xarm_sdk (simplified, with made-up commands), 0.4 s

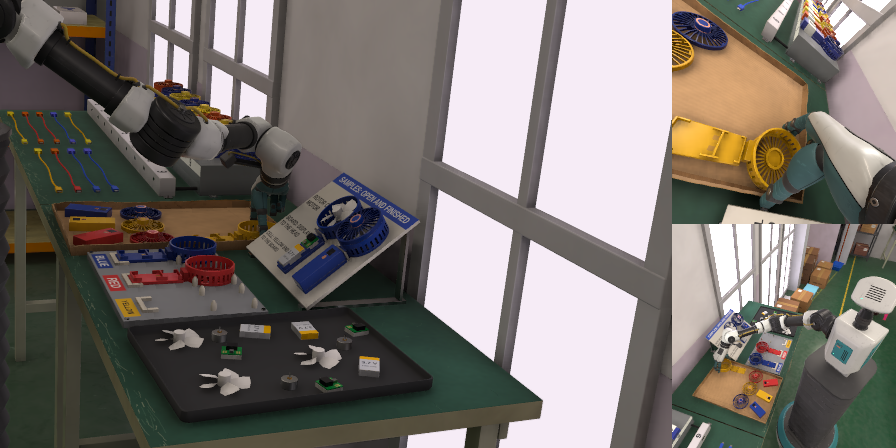R 416 -572 28, -1 -1 -100, 95 32 -1, 96, tips 15 -15 122, 23 102 126, 6 93 125, -10 40 66, -22 39 59. Base. Camera -1581 -940 645, 95 10 -28, 13 -99 9
arm.set_servo_cartesian([416.0, -571.9, 28.1, -179.6, 0.3, 108.5])
arm.set_gripper_position(850)
arm.move_thumb(14.6, -14.8, 122.1)
arm.move_index(23.4, 101.7, 125.7)
arm.move_middle(6.4, 93.0, 125.1)
arm.move_ring(-9.7, 40.4, 65.9)
arm.move_little(-21.5, 38.7, 59.5)
base.move(0.0, 0.0, 0.0)

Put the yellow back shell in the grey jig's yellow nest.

arm.set_servo_cartesian([415.6, -572.0, 30.8, -179.9, 0.3, 108.5])
arm.set_gripper_position(689)
arm.move_thumb(14.7, -4.6, 125.6)
arm.move_index(23.4, 100.7, 126.2)
arm.move_middle(6.5, 89.7, 125.4)
arm.move_ring(-9.7, 40.8, 61.7)
arm.move_little(-20.5, 38.7, 56.5)
base.move(0.1, 0.0, 0.0)
